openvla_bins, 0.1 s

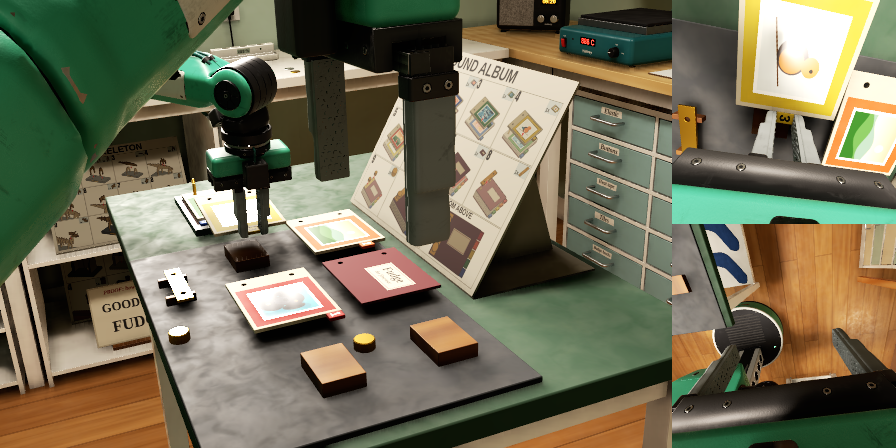R 21 -21 440, 6 93 36, 40 31 -86, 110. L -121 3 1154, 2 90 44, 93 -17 32, 19. Camera 474, -6 -93 -36

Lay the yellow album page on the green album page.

128 128 128 128 128 128 255 121 121 147 129 128 128 0
